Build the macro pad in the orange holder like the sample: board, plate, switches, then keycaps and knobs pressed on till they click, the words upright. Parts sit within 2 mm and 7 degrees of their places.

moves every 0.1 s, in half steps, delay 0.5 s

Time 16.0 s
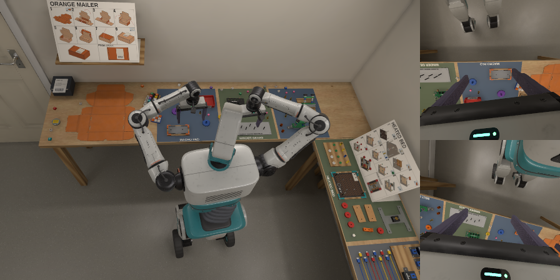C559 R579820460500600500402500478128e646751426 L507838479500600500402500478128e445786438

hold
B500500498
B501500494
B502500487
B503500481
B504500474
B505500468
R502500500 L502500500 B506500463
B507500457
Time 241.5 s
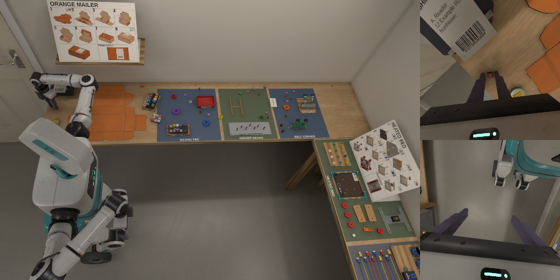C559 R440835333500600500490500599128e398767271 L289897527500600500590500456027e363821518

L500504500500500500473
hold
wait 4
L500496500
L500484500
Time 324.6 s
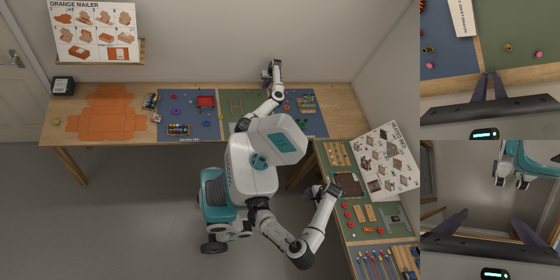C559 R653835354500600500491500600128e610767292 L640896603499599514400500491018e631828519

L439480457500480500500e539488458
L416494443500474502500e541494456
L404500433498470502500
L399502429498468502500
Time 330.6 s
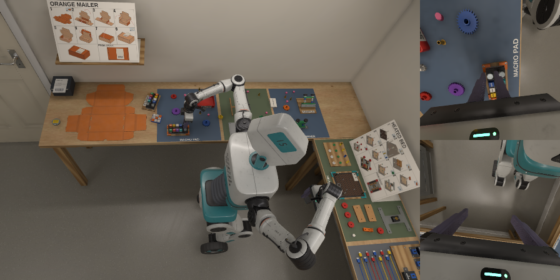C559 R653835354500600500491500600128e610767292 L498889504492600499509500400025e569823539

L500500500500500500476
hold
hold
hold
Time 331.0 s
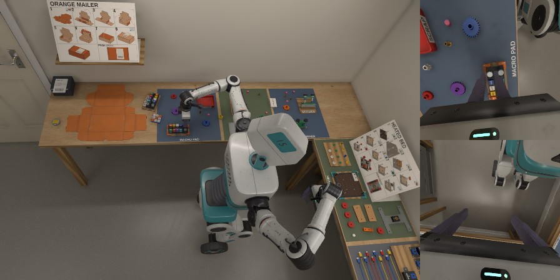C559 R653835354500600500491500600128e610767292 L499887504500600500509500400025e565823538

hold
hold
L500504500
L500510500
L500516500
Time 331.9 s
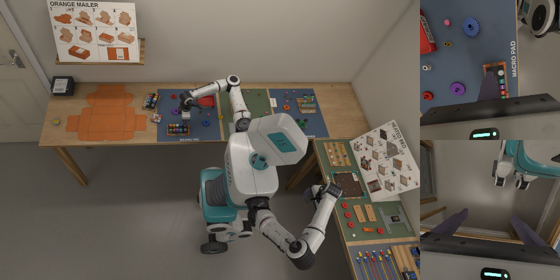C559 R653835354500600500491500600128e610767292 L499888504500600500509500400000e565823538

hold
hold
L500512500
L500496500500500498540
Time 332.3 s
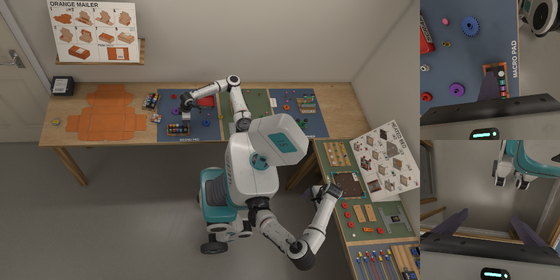C559 R653836354500600500491500600128e610767292 L499889504499600501509501400000e565823538

L500484500500500498540
L500470500498500500540
L500448500498500500540
L500434500500500500540
L500444498500500500540
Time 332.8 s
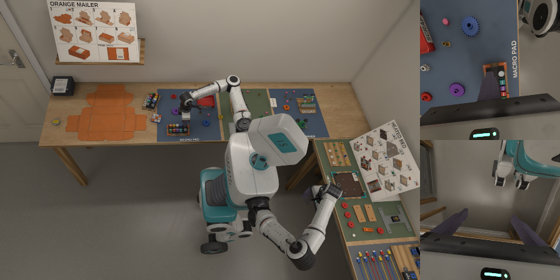C559 R653836354500600500491500600128e610767292 L499889504500600501509501400000e565824538

L500466500500500500540
L500484500500500500523
hold
L500500500
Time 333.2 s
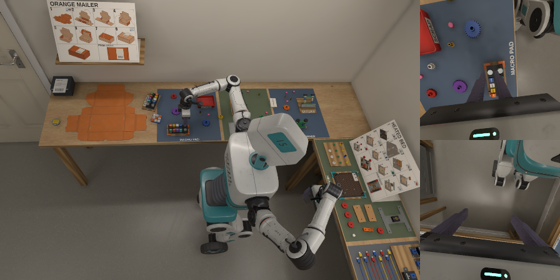C559 R653835354500600500491500600128e610767292 L499878504500600500509500400046e564823538

hold
hold
hold
hold
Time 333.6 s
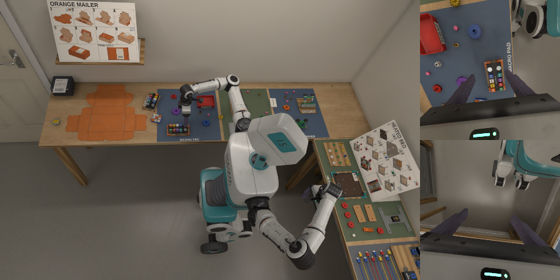C559 R653835354500600500491500600128e610767292 L499873504500600500509500400090e563822538

hold
hold
hold
hold
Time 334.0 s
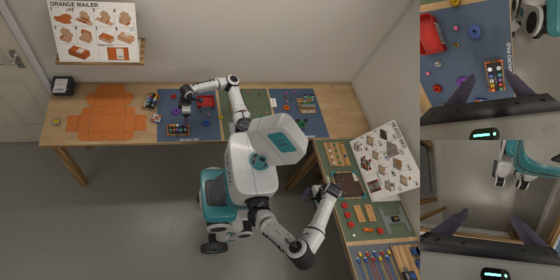C559 R653835354500600500491500600128e610767292 L499873504500600500509500400090e563822538

hold
hold
hold
hold
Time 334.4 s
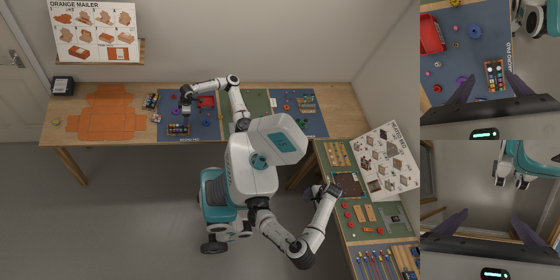C559 R653835354500600500491500600128e610767292 L499873504500600500509500400090e563822538

done
